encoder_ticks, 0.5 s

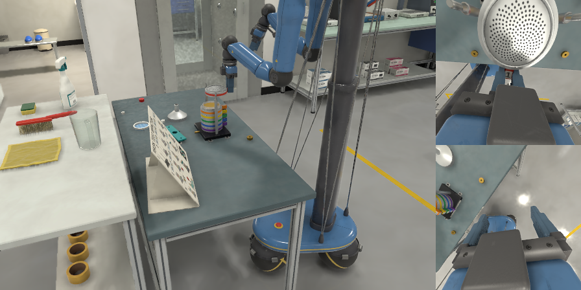R joints 10 -4 135 7 -111 -13, 427 -250 324, 35 5 -94, 13 -99 -1, 93. L joints -19 -2 114 0 -112 61, 394 106 216, 0 0 -100, 66 -75 0, 17. Torso joints 833. Base. Camera -358 1603 822, 42 -77 -48, -88 -47 -2
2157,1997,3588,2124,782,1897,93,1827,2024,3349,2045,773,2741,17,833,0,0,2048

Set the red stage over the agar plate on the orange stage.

2155,1998,3587,2123,782,1899,93,1780,2012,3306,2045,826,2859,0,834,0,0,2048
